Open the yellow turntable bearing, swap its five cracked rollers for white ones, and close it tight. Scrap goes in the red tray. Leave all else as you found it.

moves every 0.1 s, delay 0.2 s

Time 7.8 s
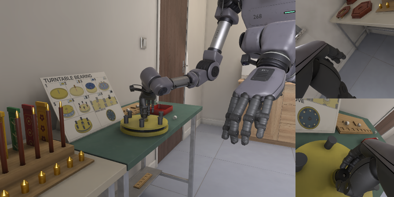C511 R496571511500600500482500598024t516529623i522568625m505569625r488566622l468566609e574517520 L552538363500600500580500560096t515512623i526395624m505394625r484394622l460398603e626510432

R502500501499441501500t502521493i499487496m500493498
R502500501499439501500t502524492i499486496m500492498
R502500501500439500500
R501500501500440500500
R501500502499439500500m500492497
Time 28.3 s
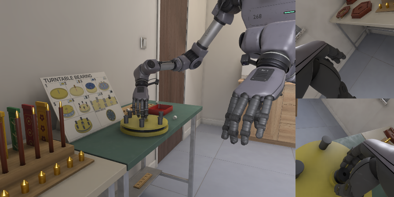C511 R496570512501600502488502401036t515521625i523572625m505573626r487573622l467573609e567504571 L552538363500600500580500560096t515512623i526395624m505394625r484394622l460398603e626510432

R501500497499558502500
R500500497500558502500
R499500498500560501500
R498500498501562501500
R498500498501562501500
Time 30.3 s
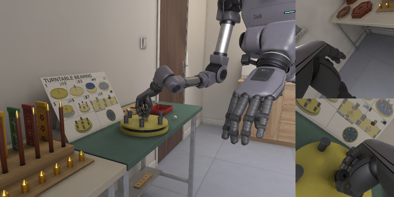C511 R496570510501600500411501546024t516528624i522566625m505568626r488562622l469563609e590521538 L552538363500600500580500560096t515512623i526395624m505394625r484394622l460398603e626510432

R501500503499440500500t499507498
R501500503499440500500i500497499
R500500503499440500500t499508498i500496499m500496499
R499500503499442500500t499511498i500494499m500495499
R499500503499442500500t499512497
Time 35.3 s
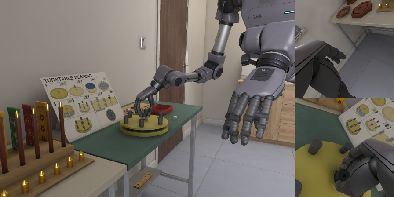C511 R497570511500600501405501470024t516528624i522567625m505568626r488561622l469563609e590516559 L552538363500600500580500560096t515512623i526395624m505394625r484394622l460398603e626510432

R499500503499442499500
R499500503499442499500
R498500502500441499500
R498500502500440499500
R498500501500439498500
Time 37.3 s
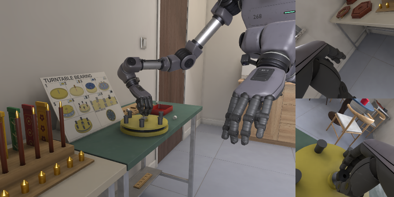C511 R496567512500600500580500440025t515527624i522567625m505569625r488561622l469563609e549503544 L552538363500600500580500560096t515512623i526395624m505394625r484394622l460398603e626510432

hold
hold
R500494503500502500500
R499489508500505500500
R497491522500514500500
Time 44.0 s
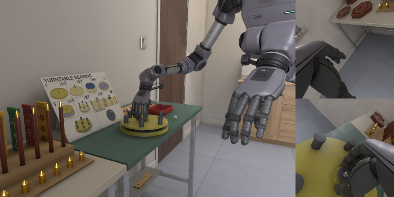C511 R496575512500600500471500404034t515523624i523571625m505573625r487567622l468568610e571507570 L552538363500600500580500560096t515512623i526395624m505394625r484394622l460398603e626510432

R500498500
R500495500
R500490500
R499485499t503524493i499486497m500491497
R499481500t504527491i499484496m500490497
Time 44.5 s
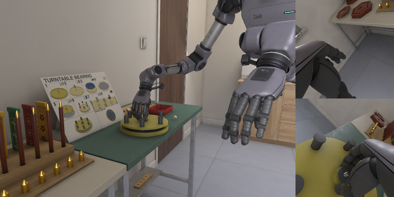C511 R497574512500600500471500404034t514523624i523571625m505573626r487567622l468568610e571506570 L552538363500600500580500560096t515512623i526395624m505394625r484394622l460398603e626510432

R499478499t504530489i499482495m500489496
R498480497t504530490
R498484495t504531489i498480494m500486496r500497500l501497500
R498490496
hold
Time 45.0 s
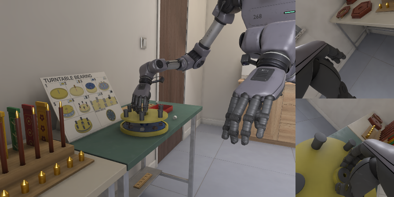C511 R496566511500600500471500404033t515524624i523571625m505573626r487567622l468568610e570503574 L552538363500600500580500560096t515512623i526395624m505394625r484394622l460398603e626510432

hold
hold
R498498495
R496498489500502500500
R493498478499504500500
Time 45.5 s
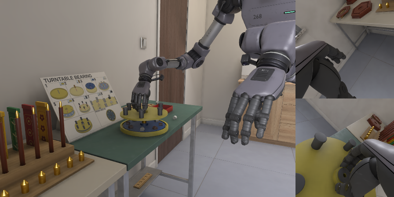C511 R496564510500600500471500404033t515524624i523571625m505573626r488564622l468565610e569503575 L552538363500600500580500560096t515512623i526395624m505394625r484394622l460398603e626510432

R490499468499505500500t504530490i498481495
R487499458500507500500
R483498449500509501500
R482499444500509501500t504529490i499482495m500487496
R481502443500509500500t504528491m500488496
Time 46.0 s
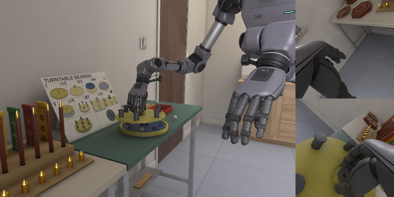C511 R491564498501600500464500407033t515524624i523571625m505573626r488564622l468565610e569510559 L552538363500600500580500560096t515512623i526395624m505394625r484394622l460398603e626510432

R482510444500510500500t504527491i499483495
R482517445500510501500t504527492i499483496
R484519447501509501500
R485514454501507501500
R488510465500506501500
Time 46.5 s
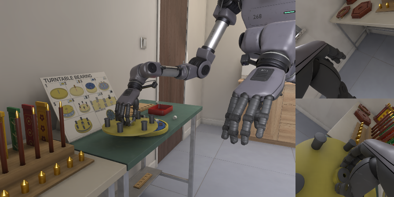C511 R481568469501600499449500414033t515524624i523571625m505573626r488564622l468565610e564513524 L552538363500600500580500560096t515512623i526395624m505394625r484394622l460398603e626510432

R491509476500504501500t503525493i499484496
R495515488500503501500t503524493m500489497
R497520495i499485496
R499519499t503523493
R499514500t502518496i499489498m500492498
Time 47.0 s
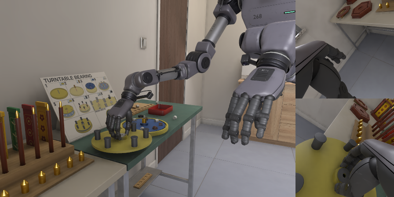C511 R475576452501600500441501419034t515523624i523571626m505573626r488564622l468565610e557505506 L552538363500600500580500560096t515512623i526395624m505394625r484394622l460398603e626510432

R499509500t500506499i500496499m500497499
R500505500t499500500i500501500m500501500
R499501500t500500499r500501500l500501500
R500501500500499500500t500500499i500501500m500501500r500502500l500502500
Ri500501500m500501500r500502500
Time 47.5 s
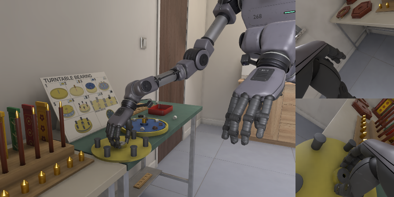C511 R475583452500600500440500420036t515521625i523572626m505573626r488564622l468565610e555503503 L552538363500600500580500560096t515512623i526395624m505394625r484394622l460398603e626510432

R500500501t500498500i500503500m500503500r500504500l499503500
Rt500494501i501506500m500506500r499508500l498508500
Rt500490500i501508499m500508499r499512500l497513500
Rt500493500r499512500l498512500
Rt500497500i500503500m500502500
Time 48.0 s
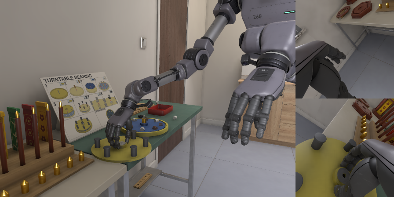C511 R475583452500600500441500419043t515518624i523576626m505577626r487569622l467569610e555502503 L552538363500600500580500560096t515512623i526395624m505394625r484394622l460398603e626510432

R500498500m500499500
R500491500t500497500i500503500m500502500r500505500l499504500
R500484500t500494500i501506500m500506500r499507500l498507500
R500476500t500491500i501509500m500510500r499510500l498508499
R500474500t500490500i501509500m500510500r499509500l499507498
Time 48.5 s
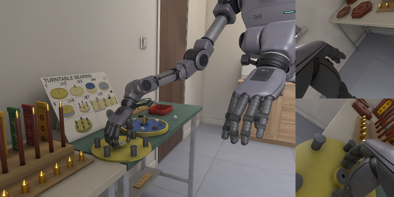C511 R475582452500600500441500419055t515511624i524582626m505582626r486581622l465581610e555503504 L552538363500600500580500560096t515512623i526395624m505394625r484394622l460398603e626510432

R500483500l499505498
Rt500497500i500503500
hold
hold
hold
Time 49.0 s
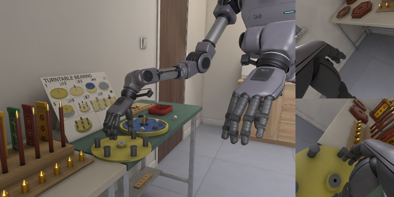C511 R475573452500600500441500419080t515499624i525594626m505594626r485594622l463591608e558506506 L552538363500600500580500560096t515512623i526395624m505394625r484394622l460398603e626510432

Rt500498500i500502500m500492499r500498500
Rt500494500i501506500m500468487r502476495l502491502
Rt500491499i501509499m500457469r504452474l508463496
Rt501491498i501508499m500463458r503455455l510448472
Rt500494499m500482468r501474456l507462449
Rm500494485l502487460
Rm500498493
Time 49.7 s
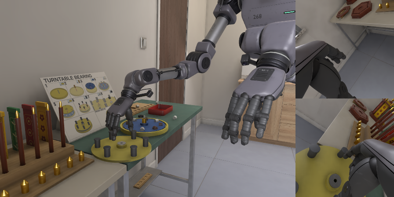C511 R475573452500600500441500419071t515491624i526604625m505549594r489546595l471550603e558506506 L552538363500600500580500560096t515512623i526395624m505394625r484394622l460398603e626510432

Rm500500494r500500494l500501496
R500498501t500504501i500498501l500501496
R501490502500499500500t500507501i499494501m500500498l500501497
R505486507500496500500t500510501i499491501
R512489518500489500500t500511501i499490500
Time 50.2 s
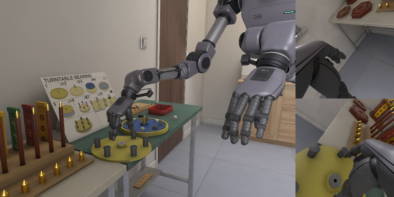C511 R475572452500600500441500419071t515488623i526605625m505544575r489540567l473537561e558506506 L552538363500600500580500560096t515512623i526395624m505394625r484394622l460398603e626510432

R521495531500480500500t500510501i499491500
R531498544500471500500i499491500
R537501552500466499500t500503498i499490500
R541505556500463499500t500505499i499489500
R539507554500464499500t500508500i499489500
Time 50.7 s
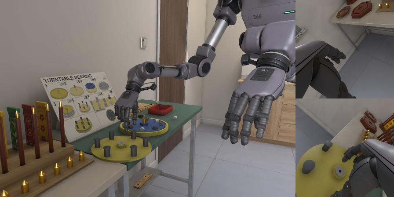C511 R483568463499600500464500407048t515503625i524589626m505544574r489540566l473538559e563512521 L552538363500600500580500560096t515512623i526395624m505394625r484394622l460398603e626510432

R537510551500465499500t500510500i499489500
R532511546500469499500t500511500i499490500
R523510533500479498500t500509500i500495500
R513507519500487498500t500508500i500496500
R506504508t500499500i500496499
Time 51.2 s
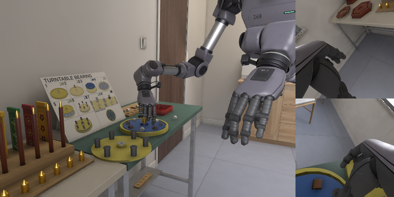C511 R503571488499600500521500402030t515513624i523573626m505543574r489540566l473538559e567513547 L552538363500600500580500560096t515512623i526395624m505394625r484394622l460398603e626510432

Rt500508498i499487497m500500498r500501498l500500499
R500500501500500500500t500501500i500501500m500500501r500501500l500500501
Rt500501500i500503501m500500501l500500501
R500502500t500500501i501507502m500500501r500500501
R501510500t500502500i500502500
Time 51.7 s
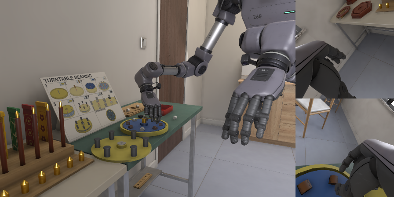C511 R508573495500600500537500407014t515524624i522562624m505543573r489540565l473538559e567512551 L552538363500600500580500560096t515512623i526395624m505394625r484394622l460398603e626510432

R501515500i500501500l500500499
R501514501
R500510500t500502500i500498500
R500506500t500506500i500495500
R500503499t500509500i500495500
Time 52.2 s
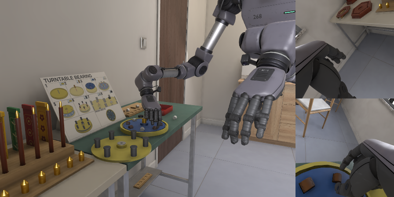C511 R508578495500600500537500407017t515524624i522568626m505543575r489540566l473538559e567513549 L552538363500600500580500560096t515512623i526395624m505394625r484394622l460398603e626510432

R500501500t500504500i500495500
Rt500503500i500495500
Rt500500499i500498500
Rt500505499i499495498m500500498r500500499l500500499
R500497500t501510497i500491496m500500497r500500497l500500497
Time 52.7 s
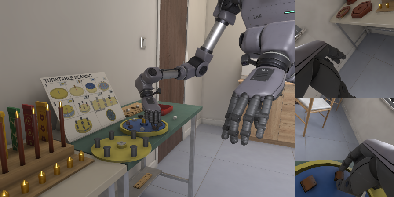C511 R508580495500600500537500407007t515531624i522562626m505543575r489540566l473538559e568513548 L552538363500600500580500560096t515512623i526395624m505394625r484394622l460398603e626510432

R500489500t501511497i499490496m500500497
R500483502500501500500m500500497r500500497l500500498
R500484507500505500500m500500497r500500497l500500498
R501489516501513500500m500500497l500500498
R503495530500525500500m500500497r500500497l500500498
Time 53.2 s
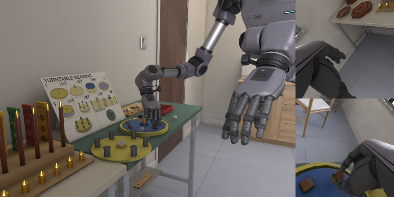C511 R508576495500600500536500407004t514532624i522560625m505544571r489541563l473538556e568513550 L552538363500600500580500560096t515512623i526395624m505394625r484394622l460398603e626510432

R505499542500536500500
R506499553500545500500m500500497r500501497l500501498
R505498555500549500500
R505497552499546500500t503510497m500500497r500501498l500501498
R505497547499542501500
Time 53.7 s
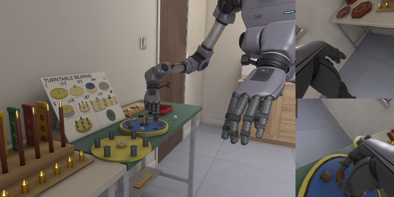C511 R510573512500600501487501401004t514533624i522560625m505544566r488541559l473538553e578505577 L552538363500600500580500560096t515512623i526395624m505394625r484394622l460398603e626510432

R504497545500540501500
R505498544500539501500m500501499r500501499l500501499
R504498544500540501500
R505500545500540501500
R504501545500540501500
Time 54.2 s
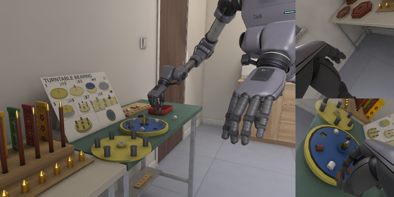C511 R514571537501600500421501438004t515533624i522560625m505544563r488542556l472539551e591489598 L552538363500600500580500560096t515512623i526395624m505394625r484394622l460398603e626510432

R504502550501543501500
R504502555501548501500
R505502554501547501500
R505503551501545500500
R503503541501536500500
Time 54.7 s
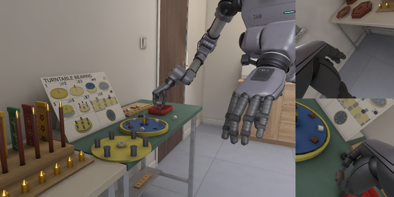C511 R517571559501600499400501501005t515533624i522560625m505545563r488543556l472540551e596480605 L552538363500600500580500560096t515512623i526395624m505394625r484394622l460398603e626510432

R502502529501525500500
R501502515501513500500
R501501506
hold
hold
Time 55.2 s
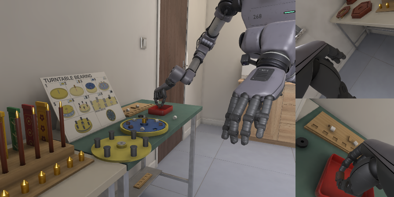C511 R520572580500600499421500561005t515533624i522560625m505545563r488543556l472540551e595478606 L552538363500600500580500560096t515512623i526395624m505394625r484394622l460398603e626510432

R499502500
R497511500
R495521499t501507498i499493498
R497522498t501502499i500498499
R499517499t500499500i500501500
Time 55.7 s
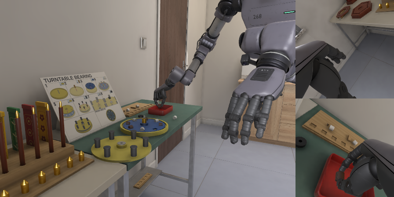C511 R520574580500600500421500562005t515533624i522560625m505545563r488543556l472540551e596481604 L552538363500600500580500560096t515512623i526395624m505394625r484394622l460398603e626510432

R500510501
R499505500t500499500
Ri500501500
R500500500t500498500i500502500
hold
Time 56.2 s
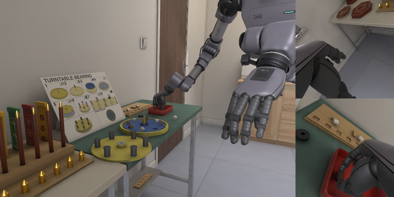C511 R519582580500600500421500562007t515531624i522562625m505545563r488543556l472540551e600490598 L552538363500600500580500560096t515512623i526395624m505394625r484394622l460398603e626510432

Rm500499503r500499502l500499502
Rt500498500i500502500m500500506r500499505l500499504
Rm500500506r500499505l501498505
Rt500498501m500500506r500499506l500499505
Rm500499505r500499505l500499504
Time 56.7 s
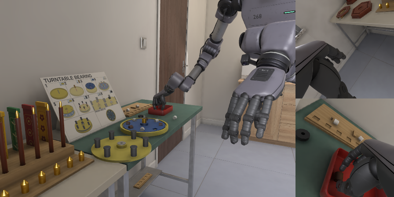C511 R519582580500600500421500562010t515529624i522564625m505544566r488542558l473539553e600490598 L552538363500600500580500560096t515512623i526395624m505394625r484394622l460398603e626510432

Rr500499504l500500503
Ri500501500m500500502
hold
Rm500500501
R500496500t500498500i500502501
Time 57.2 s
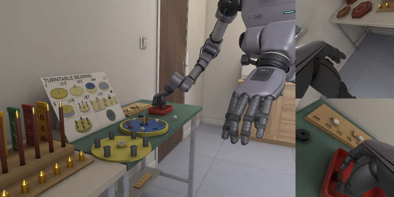C511 R519582580500600500421500562013t514527625i522566625m505543573r489540566l473538559e600490598 L552538363500600500580500560096t515512623i526395624m505394625r484394622l460398603e626510432

R500487500
R499482497500498500500i500501500
R498485489500491500500
R499491477500481499500t501500500
R502496463500466499500
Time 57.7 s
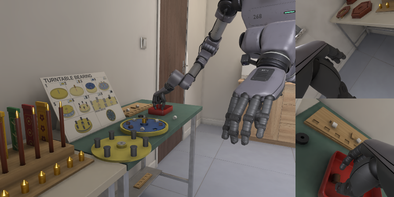C511 R519577579500600500420500561016t514525625i522568626m505543574r489540566l473538559e598485601 L552538363500600500580500560096t515512623i526395624m505394625r484394622l460398603e626510432

R509500457500455500500
R520501458500448500500
R531501465499446500500
R540502476499447500500
R542504487499455500500
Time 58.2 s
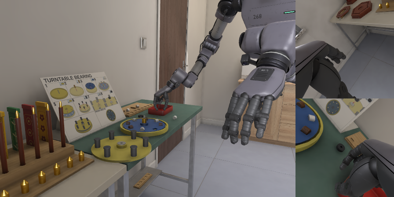C511 R521575562500600501400500503016t515525625i522568625m505543574r489540566l473538559e600483603 L552538363500600500580500560096t515512623i526395624m505394625r484394622l460398603e626510432

R534505494499468500500
R521504498499481499500
R510503499499491499500
R503501500
hold
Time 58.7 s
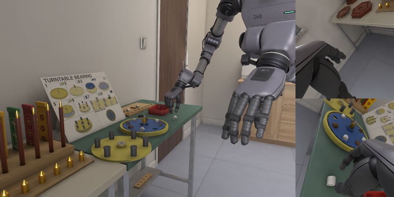C511 R538577554500600501422500438016t515525625i522568625m505543574r489540566l473538559e604476607 L552538363500600500580500560096t515512623i526395624m505394625r484394622l460398603e626510432

hold
hold
R500507500500499500500
R500514500500498500500
R500515499
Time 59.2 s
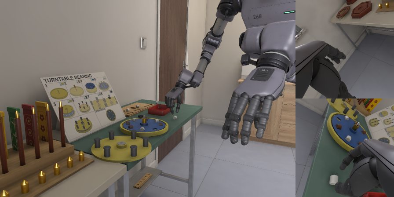C511 R539577554500600500423500436016t515525625i522568625m505543574r489540566l473538559e605476607 L552538363500600500580500560096t515512623i526395624m505394625r484394622l460398603e626510432

R500512500t500503500i500499500
R500507500t500506500i500495500
R500504500
Rt500505500i500495500
Rt500505500i500495500
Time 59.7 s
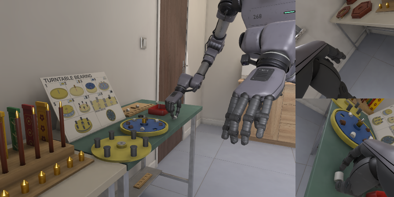C511 R539583553500600500424500435010t515529625i522565626m505543574r489540566l473538559e608482603 L552538363500600500580500560096t515512623i526395624m505394625r484394622l460398603e626510432

Rt500501500i500499500
Rt500505498i500496498m500500499
R500499500t501509497i500492497m500500497r500500497l500500498
R500490500t501511496i499489496
R500481500i499490497m500500497r500500497l500500497
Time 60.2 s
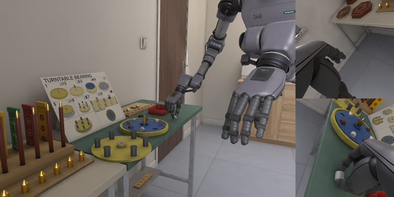C511 R539583553500600500424500435005t515532624i522561625m505543574r489540566l473538559e608483603 L552538363500600500580500560096t515512623i526395624m505394625r484394622l460398603e626510432

R499479498500498500500m500500497r500500497
R497483495500497500500m500500497l500500498
R493490487500493500500t502509498m500500497r500500497l500500498
R490497480500488500500
R488500473500484500500m500500497r500501497l500501498
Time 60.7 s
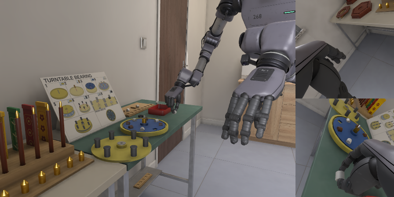C511 R538575552500600500426500433003t514534623i522561625m505543568r489540561l473538555e603475608 L552538363500600500580500560096t515512623i526395624m505394625r484394622l460398603e626510432

R484499465500480500500
R479498457500474500500t503510497m500500497r500501498l500501498
R476497450500470500500
R474495445501467499500
R473496441500464499500m500501499r500501499l500501499
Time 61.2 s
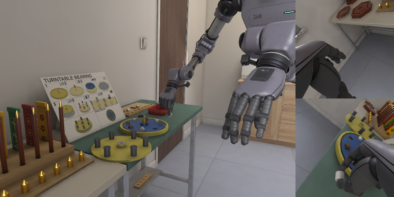C511 R529575535500600500455500411004t514533624i522561625m505543564r488541557l473539552e593482603 L552538363500600500580500560096t515512623i526395624m505394625r484394622l460398603e626510432

R472497439500464500500
R473499442500465500500
R475500447500468499500
R480500458500475499500
R487502471500483500500
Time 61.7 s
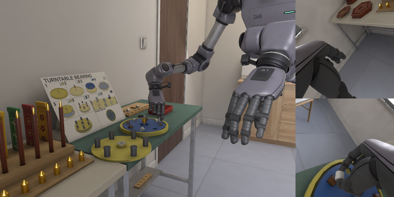C511 R514574505500600500516500401004t515534624i522561625m505544563r488542556l472540551e577507572 L552538363500600500580500561096t515512623i526395624m505394625r484394622l460398603e626510432

R494504487501491500500
R498503496
hold
hold
hold
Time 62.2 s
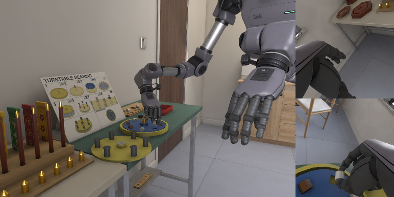C511 R508574495500600500538500407004t515534624i522561625m505544563r488542556l472540551e567512550 L552538363500600500580500560096t515512623i526395624m505394625r484394622l460398603e626510432

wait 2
R500503501500501500500
R500505501
R500506501500501500500
R499505500
R499506500
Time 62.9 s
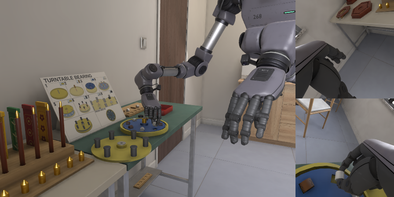C511 R508576495501600501537500407004t515534624i522561625m505544563r488542556l472540551e567513550 L552538363500600500580500560096t515512623i526395624m505394625r484394622l460398603e626510432

R500506500
R501505500
R500505499
R500505499
hold
